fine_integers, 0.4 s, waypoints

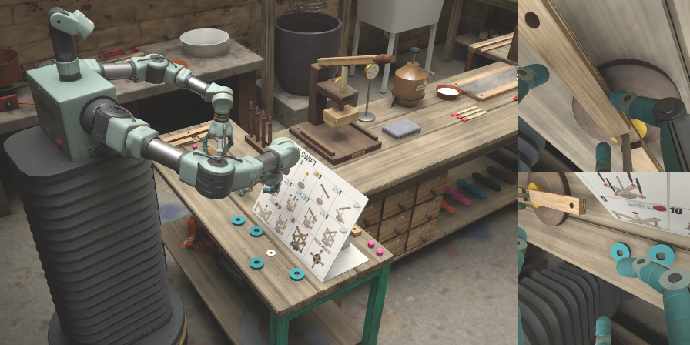R 441 -391 937, 5 56 -83, -50 -70 -51, 102, tips 0 -85 146, 20 12 147, -60 34 147. L 535 -17 840, -11 0 -99, 99 -13 -11, 81, tips 0 15 147, 56 -32 147, -56 -33 147. Base. Camera -444 -1514 1959, 51 65 -56, 78 -62 -1
44087,-39076,93707,-24598,6783,1418,10205,0,-8518,14584,1988,1157,14663,-5987,3410,14702,53485,-1732,83951,-22996,-20274,1355,8105,0,1529,14652,5641,-3244,14655,-5623,-3301,14665,0,0,0

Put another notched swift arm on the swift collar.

44066,-39075,93725,-24599,6784,1413,10191,0,-8488,14608,1990,1196,14678,-5989,3422,14694,53442,-1778,87496,-22988,-20260,1365,8127,0,1538,14652,5657,-3239,14646,-5636,-3360,14699,0,0,0
